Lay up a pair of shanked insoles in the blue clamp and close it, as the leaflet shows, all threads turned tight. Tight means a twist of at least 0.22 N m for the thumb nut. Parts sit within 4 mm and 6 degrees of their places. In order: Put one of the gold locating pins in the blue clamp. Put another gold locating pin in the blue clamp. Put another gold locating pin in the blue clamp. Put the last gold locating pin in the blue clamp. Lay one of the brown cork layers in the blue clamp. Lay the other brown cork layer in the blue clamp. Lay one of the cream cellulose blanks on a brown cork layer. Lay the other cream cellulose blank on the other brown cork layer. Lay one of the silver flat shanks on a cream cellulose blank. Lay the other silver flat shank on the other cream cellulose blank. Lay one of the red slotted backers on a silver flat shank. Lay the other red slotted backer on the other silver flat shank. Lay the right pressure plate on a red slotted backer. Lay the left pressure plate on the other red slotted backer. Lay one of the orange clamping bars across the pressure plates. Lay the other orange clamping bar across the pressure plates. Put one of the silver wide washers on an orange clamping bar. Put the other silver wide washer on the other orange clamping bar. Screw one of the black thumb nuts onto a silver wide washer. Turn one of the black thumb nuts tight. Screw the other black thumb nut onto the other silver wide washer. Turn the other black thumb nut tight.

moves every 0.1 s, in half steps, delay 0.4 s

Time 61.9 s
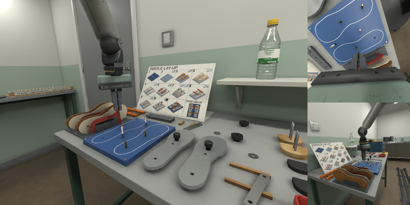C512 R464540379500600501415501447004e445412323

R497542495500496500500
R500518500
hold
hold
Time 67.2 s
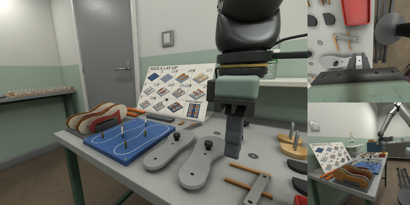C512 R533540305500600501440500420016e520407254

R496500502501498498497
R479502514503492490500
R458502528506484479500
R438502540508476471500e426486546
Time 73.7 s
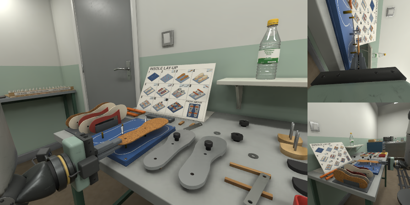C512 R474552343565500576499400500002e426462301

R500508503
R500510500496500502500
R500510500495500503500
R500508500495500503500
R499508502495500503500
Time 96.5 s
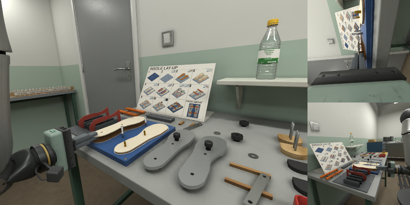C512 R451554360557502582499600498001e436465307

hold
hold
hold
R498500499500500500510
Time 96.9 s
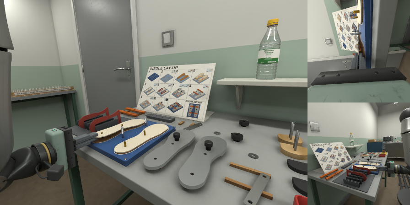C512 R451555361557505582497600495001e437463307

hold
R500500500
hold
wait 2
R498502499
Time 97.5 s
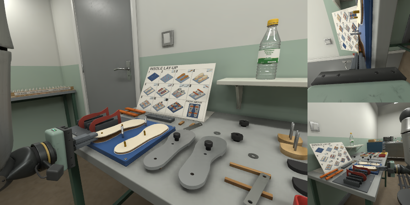C512 R451555361557506582497600495001e437463307

R493502489
R485500480
R480492474
R481476475
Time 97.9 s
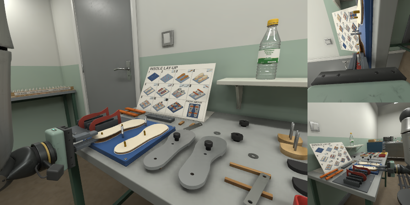C512 R451555361557506582497600495011e437463307

R492438484500500503500
R509410489499504507500
R545424482499512524500
R578460472496522543500
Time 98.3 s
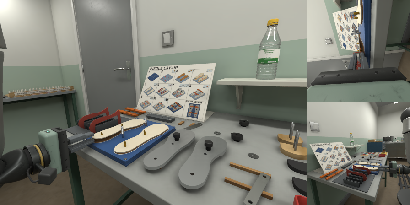C512 R448554357557506582497600495011e435463306

R596486466496528550500e597422493
R599500461496530553500
R602506461496534553500
R605504458496536550500
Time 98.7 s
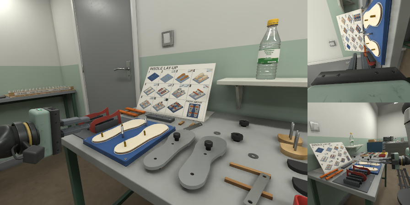C512 R451539353559512580488599495011e441445301

R606504456494536549500
R606504456494536549500
R607504455496538548500
R607504455496540548500
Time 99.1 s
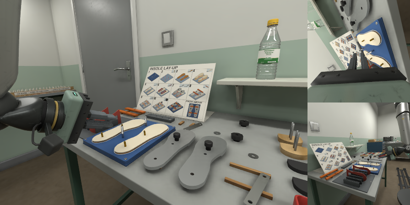C512 R473538345566539564450586499011e462429299

R607502455493540548500
R604502455493538548500
R602502455494540546500
R599500456492540545500
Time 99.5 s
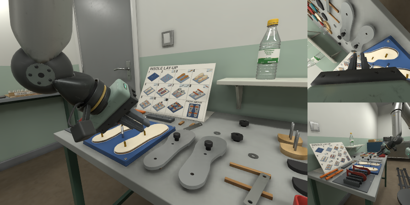C512 R496539336562565544423563515011e483416287

R592500461492538542500
R587500464493538541500
R584502465492540539500e607522445
R587506461489540540500e619536443
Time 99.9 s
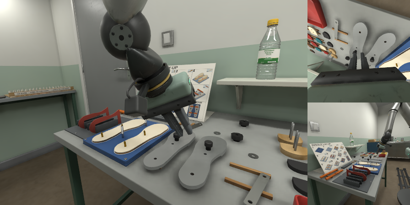C512 R520539326545586524414534538011e499407272

R576532466489536537500e613552464
R557566473492530529500e599566494
R532578485495518516500e568562513
R513566493
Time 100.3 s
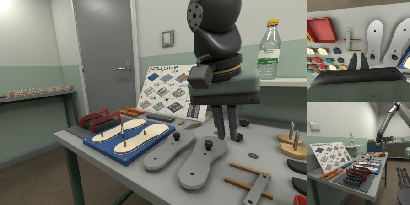C512 R539539318521597509422511562011e517408260

R501540498
R500514500500500500500
hold
hold
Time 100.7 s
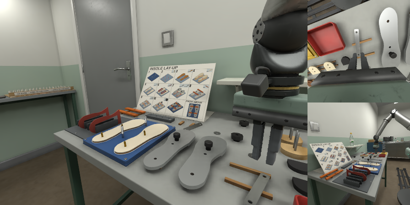C512 R552551312500600500436500577011e538421257

R500500500500500500516
hold
hold
R498510499
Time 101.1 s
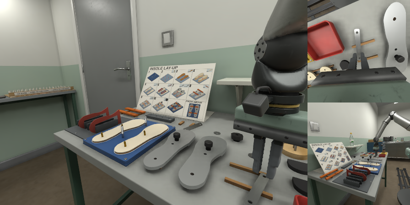C512 R552556312500600500436500577011e540424260

R497524500
R499528502
R500522500
R501514498
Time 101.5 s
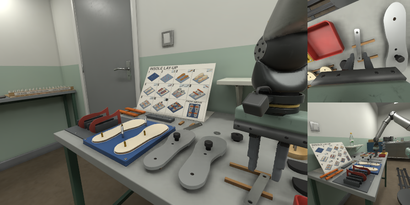C512 R552556312500600500436500577027e540424260

hold
R500500500
hold
R500500500500500500473
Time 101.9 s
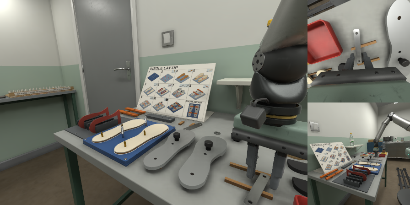C512 R552561312500600500436500577027e541427262

R500500500
hold
hold
hold
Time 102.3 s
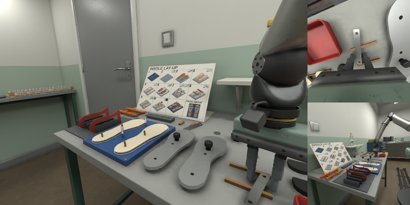C512 R552562312500600500436500577024e542427263

R500482500
R500454500
R493422505
R484398510
R457412532500496500500e459456481
R425446556500492500500e463476514
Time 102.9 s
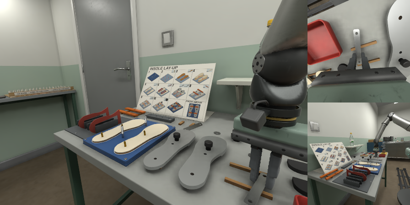C512 R552560312500600500436500577015e541426262

R407476572499490502500e466494542
R400492574500490500500e469506555
R399500576500490500500
R399502576500488500500
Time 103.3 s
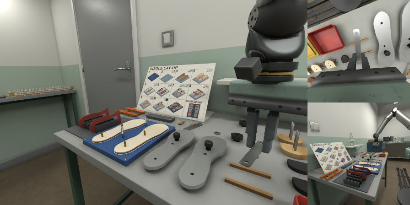C512 R548541315500600500436500576015e533416255

R399500576500488500500
R399500576500490500500
R398500577502490501500e467528561
R399502576502490501500e470532560
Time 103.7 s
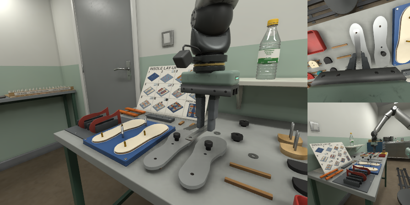C512 R526538331500600500430500571015e526416266

R411522567500490500500
R423552556500492500500
R450568537502494501500
R480564515
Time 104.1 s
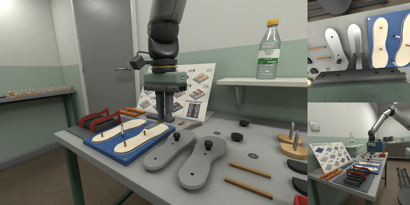C512 R504538348500600500424500565015e518421280

R499540502
R500516500
hold
hold
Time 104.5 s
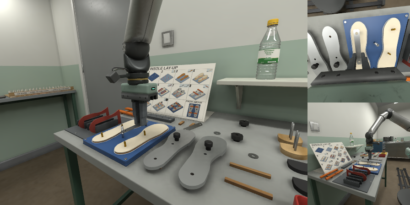C512 R487548360500600499420500560015e511431295

hold
hold
R503504500500502500500
R503510500
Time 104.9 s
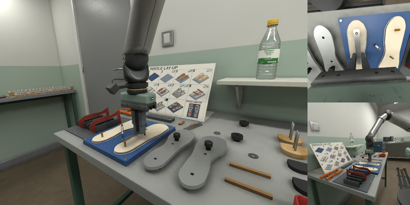C512 R487553360500600500420500560015e511434297

R502512501
R502512501
R502512501
R502512501
R502510501
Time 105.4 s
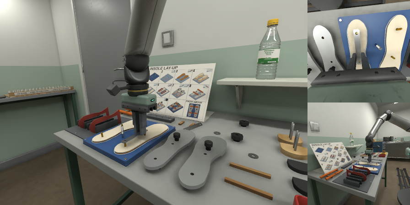C512 R487555360500600500421500561015e511435297

R502508501
R500506500
hold
hold
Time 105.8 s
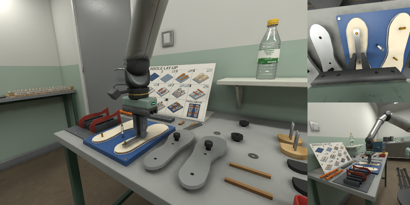C512 R488557360500600500421500561015e511436298

R500500500
R500500500500500500512
hold
hold
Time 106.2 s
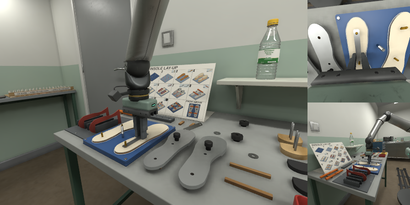C512 R488558360500600500421500561015e511437299

hold
R500496500
R500474500
R503446502e510474475
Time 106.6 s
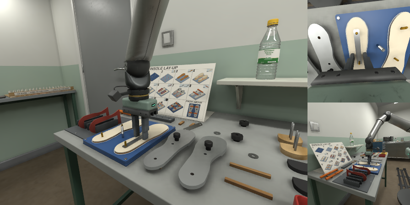C512 R488558360500600500421500561027e511437299

R521418512500504500500
R545410523500508500500
R574438538500514500500
R598474550499520502500
R612496555499522502500
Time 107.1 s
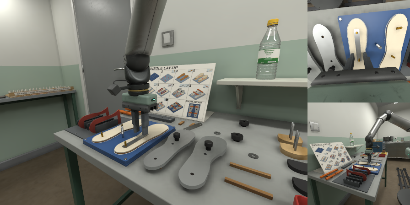C512 R488552361500600500421500561027e511434296

R613500557500522500500e538552520
R611510557501522498500e534562524
R604526552500522497500e528572530
R575554537498516499500e518576532
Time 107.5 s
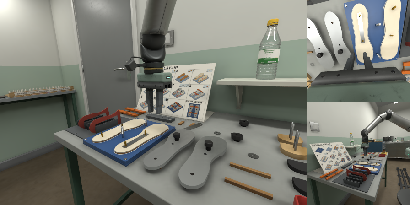C512 R503539369499600500427500569027e516432293

R545580523500508500500
R518580512
R503560502
R498530499501500498500
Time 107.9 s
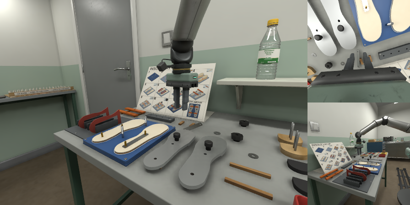C512 R527541381500600500440500580027e524446298

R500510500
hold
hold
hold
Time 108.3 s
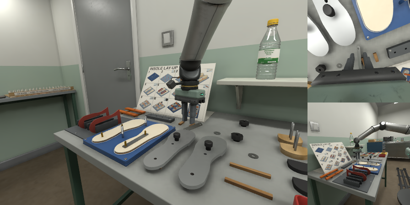C512 R533556384499600499443500582027e525458303

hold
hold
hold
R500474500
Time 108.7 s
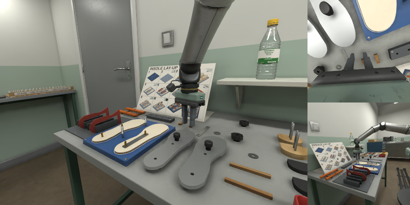C512 R533558384500600500443500582027e525459303

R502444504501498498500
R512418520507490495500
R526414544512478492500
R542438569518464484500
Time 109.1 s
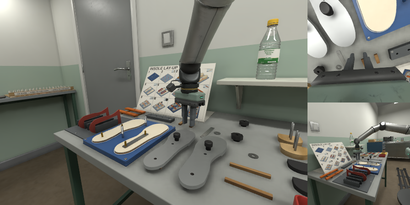C512 R533558384500600500443500582027e525459303

R553474591525454479500
R557510599526450477500
R555532592525454479500
R538560565517468485500
